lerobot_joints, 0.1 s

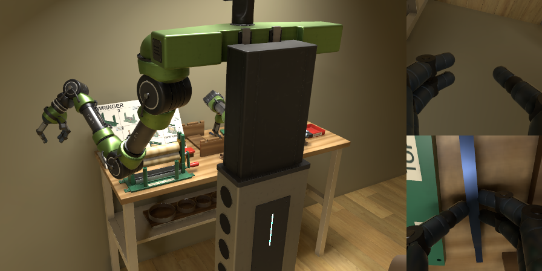R joints 5 39 57 -40 -88 -95, 705 -344 38, 6 0 -100, 0 100 0, 7, tips 0 -13 144, 12 11 146, -12 11 146. L joints 21 30 103 -42 -99 -116, 603 502 230, 30 16 -94, -16 98 11, 41, tips 0 29 146, 12 -29 147, -12 -29 147. Torso joints 611. Base. Camera -868 594 840, 81 -43 -40, -46 -89 1
{"right_j1.pos": 4.9, "right_j2.pos": 38.8, "right_j3.pos": 57.1, "right_j4.pos": -39.7, "right_j5.pos": -88.4, "right_j6.pos": -95.1, "right_grip.pos": 6, "right_thumb_x.pos": 0.0, "right_thumb_y.pos": -13.4, "right_thumb_z.pos": 144.2, "right_index_x.pos": 11.5, "right_index_y.pos": 11.1, "right_index_z.pos": 146.0, "right_middle_x.pos": -11.5, "right_middle_y.pos": 10.9, "right_middle_z.pos": 146.1, "left_j1.pos": 20.9, "left_j2.pos": 29.9, "left_j3.pos": 103.4, "left_j4.pos": -41.6, "left_j5.pos": -99.2, "left_j6.pos": -115.6, "left_grip.pos": 32, "left_thumb_x.pos": 0.0, "left_thumb_y.pos": 29.2, "left_thumb_z.pos": 145.9, "left_index_x.pos": 11.5, "left_index_y.pos": -28.8, "left_index_z.pos": 146.5, "left_middle_x.pos": -11.5, "left_middle_y.pos": -28.5, "left_middle_z.pos": 146.8, "t1.pos": 611.5, "forward.pos": 0.0, "left.pos": 0.0, "turn_left.pos": 0.0}

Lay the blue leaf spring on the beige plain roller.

{"right_j1.pos": 4.9, "right_j2.pos": 38.6, "right_j3.pos": 58.2, "right_j4.pos": -39.6, "right_j5.pos": -89.0, "right_j6.pos": -95.5, "right_grip.pos": 0, "right_thumb_x.pos": 0.0, "right_thumb_y.pos": -3.7, "right_thumb_z.pos": 140.3, "right_index_x.pos": 11.5, "right_index_y.pos": 4.0, "right_index_z.pos": 143.2, "right_middle_x.pos": -11.5, "right_middle_y.pos": 3.4, "right_middle_z.pos": 142.8, "left_j1.pos": 20.9, "left_j2.pos": 29.8, "left_j3.pos": 103.4, "left_j4.pos": -41.6, "left_j5.pos": -99.2, "left_j6.pos": -115.6, "left_grip.pos": 33, "left_thumb_x.pos": 0.0, "left_thumb_y.pos": 29.2, "left_thumb_z.pos": 145.8, "left_index_x.pos": 11.5, "left_index_y.pos": -28.9, "left_index_z.pos": 146.5, "left_middle_x.pos": -11.5, "left_middle_y.pos": -29.0, "left_middle_z.pos": 146.7, "t1.pos": 611.5, "forward.pos": 0.0, "left.pos": -0.2, "turn_left.pos": 0.0}
